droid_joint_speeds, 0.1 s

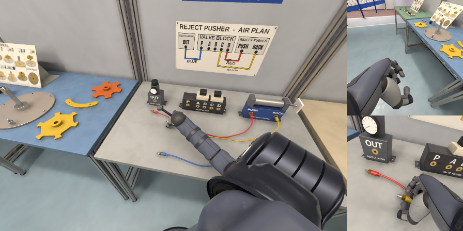R joints 4 24 3 98 -3 -67 78, 548 -419 0, 39 17 -91, 42 -91 0, 14, tips 18 26 106, 18 67 107, 6 44 74, -10 40 66, -22 39 60. L joints -23 58 38 130 62 -71 68, 437 385 238, 28 -52 -81, -82 -57 8, 14, tips 17 -26 107, 17 -68 108, 7 -43 74, -10 -40 66, -21 -39 60. Torso joints 781. Base. Head -42 45. Camera 110 -53 635, 52 -47 -71, -67 -74 0

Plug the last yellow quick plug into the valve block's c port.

[0.00, 0.00, 0.00, -0.01, 0.00, 0.01, 0.00, 0.85, 0.000, 0.000, 0.000, 0.000, 0.000, 0.000, 0.000, 0.000, 0.000, 0.000, 0.000, 0.000, 0.000, 0.000, 0.000, 0.00, 0.00, 0.00, 0.00, 0.00, 0.00, -0.01, 0.85, 0.000, 0.000, 0.000, 0.000, 0.000, 0.000, 0.000, 0.000, 0.000, 0.000, 0.000, 0.000, 0.000, 0.000, 0.000, 0.000, 0.000, 0.000, 0.00, 0.00, 0.00]
